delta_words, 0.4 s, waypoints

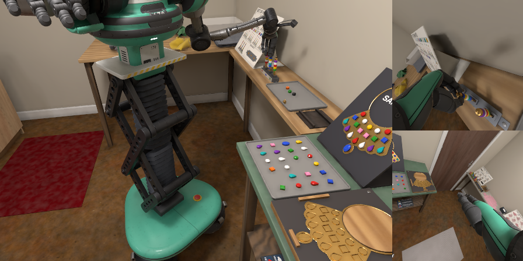R -226 71 418, 0 100 0, 70 0 -72, 30, tips 55 104 74, 27 143 97, 5 153 102, -18 145 97, -40 123 85. L 371 415 1328, -1 100 0, -32 -1 -95, 7, tips 15 -35 124, 21 -59 126, 4 -54 125, -12 -51 122, -28 -53 109. Base. Camera 1334, -2 55 84, 100 4 0

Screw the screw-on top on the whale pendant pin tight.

R right 0 close 1t500500500i500500500m500500499r500500500l500500500 L right 1 away 1 cw 21 close 7t501493498i499505498m500500500r500500500l500500500 B500500500
